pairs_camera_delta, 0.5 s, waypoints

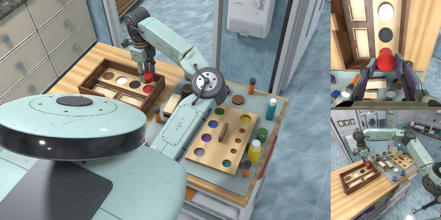R -75 -141 1317, 7 65 75, 46 -69 56, 46. Base. Camera 997, -8 -65 -75

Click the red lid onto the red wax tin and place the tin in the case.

position x=+3 y=+22 z=+23 rotation rx=+0.0 ry=+0.0 rz=+0.0 grip=-10 | base forward=+0 left=+0 turn_left=+0.0
